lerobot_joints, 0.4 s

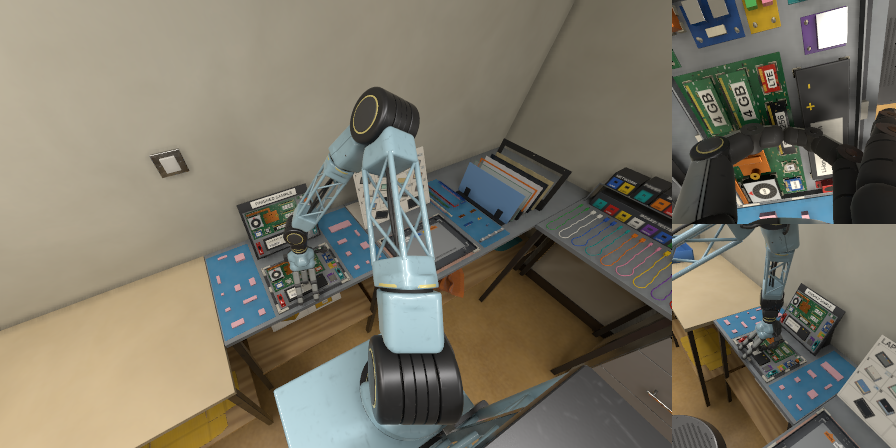R joints 26 55 34 120 -69 30 -105, 595 29 10, -1 0 -100, -98 22 1, 0, tips 0 -12 156, 30 121 160, 0 8 158, -30 123 158. Torso joints 563. Base. Camera 11 168 935, 62 -30 -72, -44 -90 0
{"j1.pos": 26.1, "j2.pos": 54.8, "j3.pos": 34.5, "j4.pos": 119.9, "j5.pos": -69.0, "j6.pos": 29.8, "j7.pos": -105.1, "grip.pos": 0, "thumb_x.pos": 0.0, "thumb_y.pos": -12.5, "thumb_z.pos": 155.6, "index_x.pos": 30.3, "index_y.pos": 120.9, "index_z.pos": 160.4, "middle_x.pos": 0.0, "middle_y.pos": 8.1, "middle_z.pos": 158.0, "ring_x.pos": -30.3, "ring_y.pos": 123.4, "ring_z.pos": 158.3, "t1.pos": 562.6, "forward.pos": 0.0, "left.pos": 0.0, "turn_left.pos": 0.0}

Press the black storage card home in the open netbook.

{"j1.pos": 27.5, "j2.pos": 54.4, "j3.pos": 36.1, "j4.pos": 120.2, "j5.pos": -68.3, "j6.pos": 31.1, "j7.pos": -106.0, "grip.pos": 20, "thumb_x.pos": 0.0, "thumb_y.pos": -31.5, "thumb_z.pos": 158.3, "index_x.pos": 30.3, "index_y.pos": 124.7, "index_z.pos": 157.1, "middle_x.pos": 0.0, "middle_y.pos": 28.6, "middle_z.pos": 160.8, "ring_x.pos": -30.3, "ring_y.pos": 124.2, "ring_z.pos": 157.4, "t1.pos": 562.3, "forward.pos": 0.0, "left.pos": 0.0, "turn_left.pos": 0.0}
